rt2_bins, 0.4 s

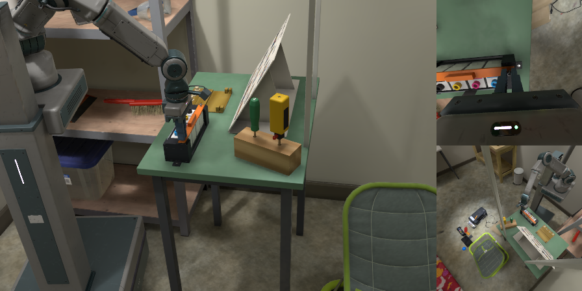R -144 -494 90, 0 -1 -100, -98 19 0, 8. Base. Camera -1382 -698 856, 84 7 -54, 4 -100 -6

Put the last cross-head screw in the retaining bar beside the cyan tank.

0 128 128 124 128 128 128 238 128 128 128
